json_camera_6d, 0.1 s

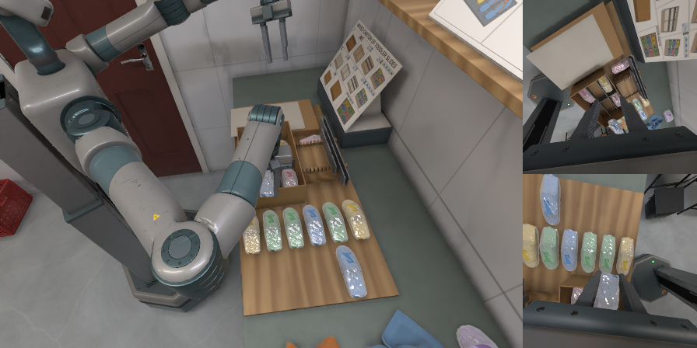R 16 57 780, 2 70 72, -100 7 -3, 42. L 58 -414 923, 18 88 45, 92 1 -39, 48. Base. Camera 1631, -8 -64 -76
{"right": {"position": [0.016, 0.057, 0.780], "rotation": [0.072, 0.716, -0.695, -0.997, 0.066, -0.034], "gripper": 0.042}, "left": {"position": [0.058, -0.414, 0.923], "rotation": [0.346, -0.484, 0.804, 0.921, 0.013, -0.389], "gripper": 0.048}, "base": [0.000, 0.000, 0.000]}

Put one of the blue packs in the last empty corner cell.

{"right": {"position": [-0.021, 0.021, 0.819], "rotation": [0.067, 0.716, -0.695, -0.998, 0.047, -0.047], "gripper": 0.037}, "left": {"position": [0.058, -0.414, 0.923], "rotation": [0.346, -0.484, 0.804, 0.921, 0.013, -0.389], "gripper": 0.048}, "base": [0.000, 0.000, 0.000]}
